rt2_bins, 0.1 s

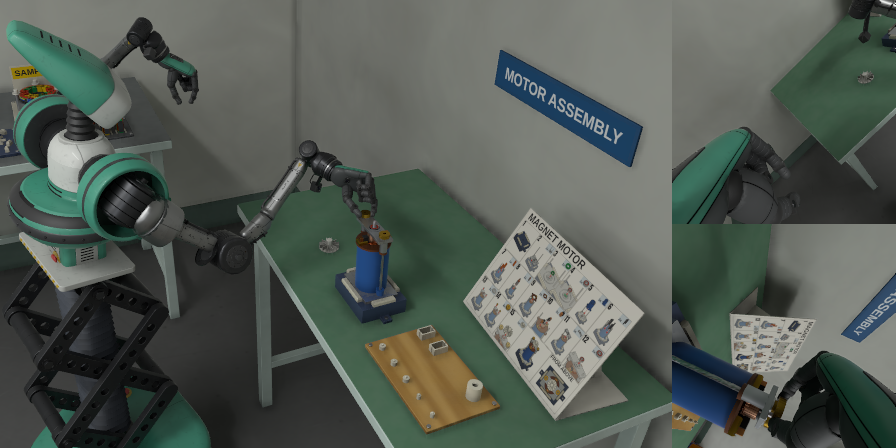R 544 -452 230, -43 -85 -32, 89 -45 -1, 9, tips 15 30 124, 15 62 125, 7 45 63, -10 42 56, -22 42 51. L 409 182 339, -1 0 -100, -91 42 1, 8, tips 15 -31 124, 15 -63 126, 7 -44 74, -10 -40 66, -22 -39 59. Base. Camera -488 -1546 1161, 55 64 -54, 77 -63 3

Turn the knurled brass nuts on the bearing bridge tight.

0 128 128 128 128 128 128 255 128 128 128 128 128 128 128 128 128 128 128 128 128 128 128 128 128 128 128 128 128 236 128 128 128 128 128 128 128 128 128 128 128 128 128 128 128 128 128 128
